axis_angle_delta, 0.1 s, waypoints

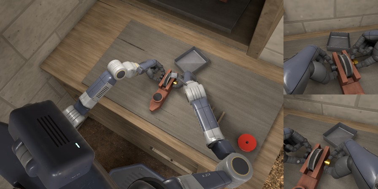R 579 17 62, -14 56 -82, 99 9 -11, 9, tips 16 28 124, 15 62 126, 7 44 64, -10 41 57, -21 40 52. L 572 100 62, 9 -57 -82, -99 -10 -5, 12, tips 16 -28 125, 16 -65 126, 7 -44 64, -10 -41 58, -21 -41 52. Base. Camera 96 -312 1165, 28 35 -89, 56 -82 -14

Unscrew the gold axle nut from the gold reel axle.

right position: -0.2 0.1 -0.1; rotation: 0.10 -0.99 0.01 22.4; gripper: 0.0; thumb: 0.0 1.5 -0.5; index: 0.2 -1.5 -0.5; middle: 0.0 0.1 -0.2; ring: -0.1 0.1 -0.1; little: 0.0 0.1 -0.1
left position: 0.1 0.0 -0.2; rotation: -0.08 1.00 0.00 23.1; gripper: 0.0; thumb: 0.1 -1.5 -0.4; index: 0.2 1.4 -0.4; middle: 0.0 -0.1 -0.2; ring: -0.1 -0.1 -0.1; little: 0.0 0.0 0.0
base: 0.0 0.0 0.0
